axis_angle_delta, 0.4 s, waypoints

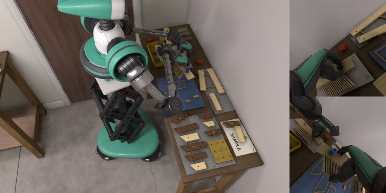R 380 -124 995, 4 -5 -100, 100 -5 4, 83, tips 15 -2 124, 24 96 125, 6 96 125, -10 43 56, -22 42 51. L 524 15 900, -1 0 -100, -97 26 0, 23, tips 15 -28 125, 24 -67 126, 6 -66 125, -10 -43 56, -22 -42 51. Base. Camera -215 -915 2033, 23 54 -81, 89 -45 -4

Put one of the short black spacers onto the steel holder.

right position: 0.0 0.0 0.0; rotation: 0.45 -0.22 -0.87 0.1; gripper: 6.8; thumb: 0.2 3.1 -0.1; index: -0.1 -1.8 0.1; middle: 0.0 -1.6 -0.1; ring: 0.0 0.0 0.0; little: 0.1 0.0 0.0
left position: 0.0 0.1 8.6; gripper: 3.4; thumb: 0.0 0.6 -0.1; index: 0.0 -0.4 -0.1; middle: 0.0 -0.4 0.0; ring: 0.0 0.1 0.8; little: 0.0 0.2 0.7
base: 0.0 0.0 0.0
